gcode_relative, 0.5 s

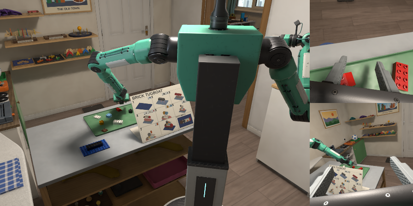R 429 -289 1396, 34 94 -7, 94 -34 -2, 110. L 561 633 868, 68 25 -69, 34 -94 0, 56. Base. Camera -1009 79 1700, 87 16 -46, 18 -98 -1

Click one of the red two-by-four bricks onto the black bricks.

T1 G91 G1 X0.0 Y-0.4 Z-0.1
T2 G91 G1 X26.8 Y-87.3 Z-11.3 A0.1 B0.0 C-5.5 S56.2
